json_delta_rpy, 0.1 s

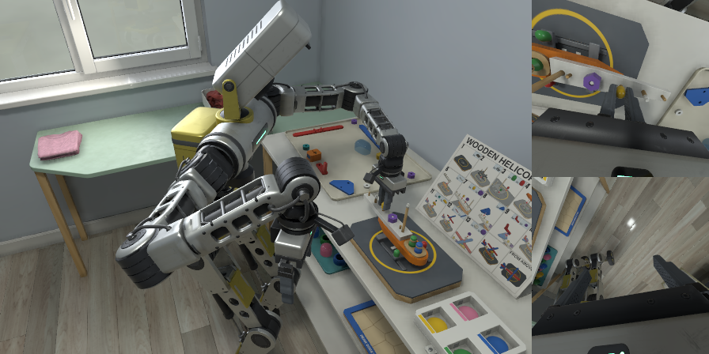R 331 -400 340, 0 0 -100, 0 -100 0, 110. L 456 144 119, 0 1 -100, -65 76 0, 16. Base. Camera 476 -904 917, -30 77 -57, 94 34 -4

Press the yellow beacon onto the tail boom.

{"left": {"position": {"x": 0.0, "y": -0.2, "z": -2.0}, "grip": 0.00}}
